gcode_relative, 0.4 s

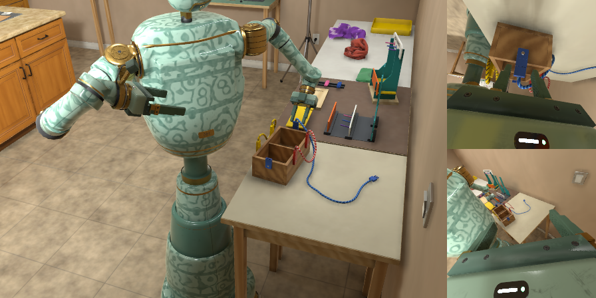R 412 -194 568, -7 93 -37, 100 8 0, 110. L -18 494 134, 42 -56 -71, 81 59 2, 42. Base. Camera 1411 -478 1068, -78 33 -53, 41 91 -3

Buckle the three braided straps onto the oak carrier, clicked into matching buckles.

T2 G91 G1 X27.2 Y36.8 Z38.8 A12.4 B5.1 C-2.7 S41.6
